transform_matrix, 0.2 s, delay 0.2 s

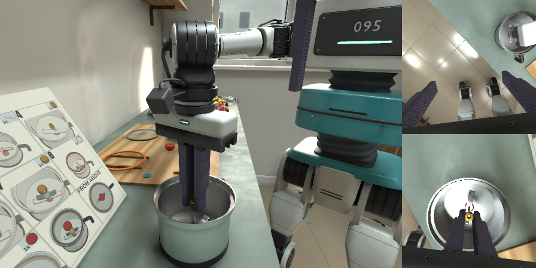R 542 -145 89, 0 0 -100, 11 -99 0, 14. L 466 45 301, 0 0 -100, 0 -100 0, 128. Base. Camera 786 82 334, -71 -62 -33, -66 75 1
right matrix: 0.994 0.106 -0.004 0.542 0.106 -0.994 0.002 -0.145 -0.004 -0.002 -1.000 0.089; gripper: 0.014
left matrix: 1.000 0.000 0.001 0.466 0.000 -1.000 0.001 0.045 0.001 -0.001 -1.000 0.301; gripper: 0.128
base: 0.000 0.000 0.000

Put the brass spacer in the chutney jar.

right matrix: 0.994 0.106 -0.001 0.542 0.106 -0.994 0.004 -0.147 0.000 -0.004 -1.000 0.075; gripper: 0.010
left matrix: 1.000 0.000 0.001 0.465 0.000 -1.000 0.000 0.045 0.001 0.000 -1.000 0.301
base: 0.000 0.000 0.001
